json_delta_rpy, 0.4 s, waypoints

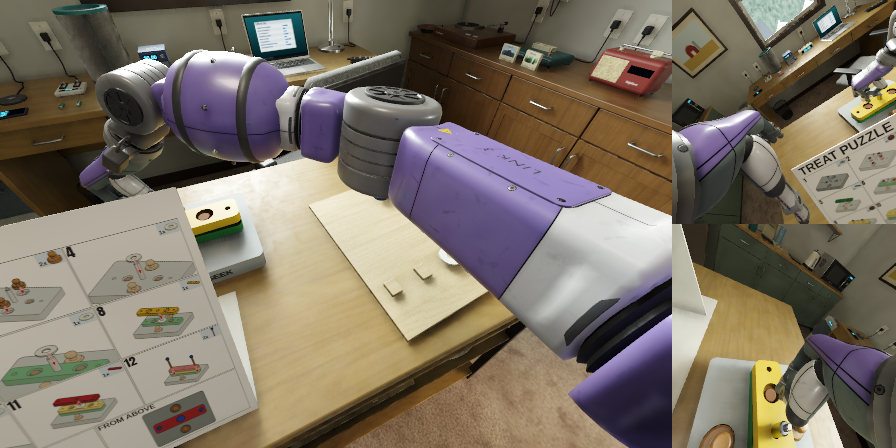R 632 105 114, 0 0 -100, 55 84 1, 0, tips 21 43 80, 18 44 123, 6 44 74, -10 40 66. L 453 398 348, 0 0 -100, -100 0 0, 96, tips 15 12 123, 21 -106 124, 4 -106 125, -13 -107 122. Base. Head -27 45. Camera 179 -37 439, 62 -32 -71, -46 -89 0

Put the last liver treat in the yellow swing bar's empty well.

{"right": {"position": {"x": -2.8, "y": -7.4, "z": -21.3}, "thumb": {"thumb_x": 0.1, "thumb_y": 0.5, "thumb_z": -0.3}, "index": {"index_x": -0.1, "index_y": 1.5, "index_z": -0.1}, "middle": {"middle_x": 0.2, "middle_y": -0.1, "middle_z": -0.7}, "ring": {"ring_x": 0.0, "ring_y": 0.0, "ring_z": 0.6}}, "left": {"position": {"x": 0.0, "y": -0.1, "z": 0.0}}}
